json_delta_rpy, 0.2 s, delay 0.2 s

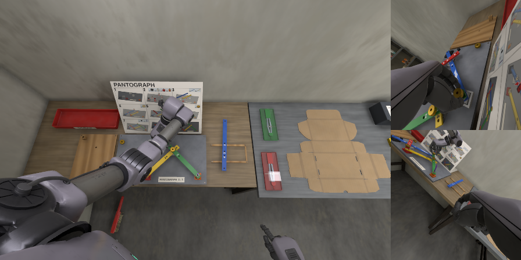R 251 -270 166, 0 0 -100, 70 71 0, 0, tips 33 78 95, 26 110 121, 5 40 64, -11 37 59, -27 36 54. L 368 363 51, 0 0 -100, 99 -14 0, 21, tips 15 -28 124, 22 -64 125, 5 -63 125, -12 -43 56, -28 -40 51. Base. Head 35 68. Camera 207 33 939, 31 22 -93, 57 -82 0

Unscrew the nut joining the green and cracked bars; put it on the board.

{"left": {"position": {"x": 0.5, "y": 0.0, "z": 0.1}, "rotation": {"roll": 0.2, "pitch": -0.3, "yaw": -17.6}, "grip": 0.30, "thumb": {"thumb_x": -0.2, "thumb_y": 3.7, "thumb_z": 0.0}, "index": {"index_x": 0.1, "index_y": -4.0, "index_z": 0.1}, "middle": {"middle_x": 0.0, "middle_y": -3.6, "middle_z": -0.1}}}
